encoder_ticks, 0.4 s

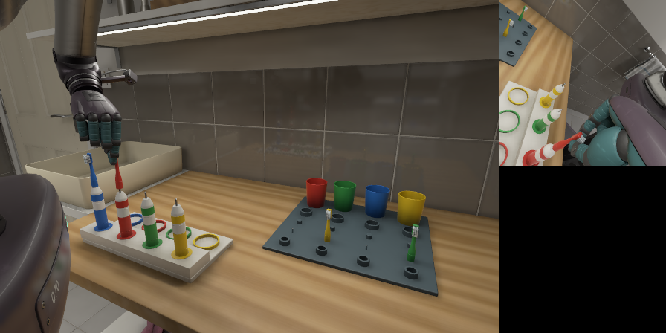R joints -48 50 43 85 144 -102 -5, 220 370 209, -6 -11 -99, 23 -97 9, 0, tips 21 38 124, 17 55 125, 7 45 62, -10 44 55, -22 42 51. Torso joints 763. Base. Camera 196 -241 351, 46 84 -29, 87 -49 -3
1503,2616,2533,3016,3687,889,1987,0,21,38,124,17,55,125,7,45,62,-10,44,55,-22,42,51,763,0,0,2048

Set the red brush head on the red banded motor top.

1501,2628,2528,3014,3682,898,1989,0,23,75,104,24,20,103,7,45,62,-10,43,56,-22,42,50,763,0,0,2048
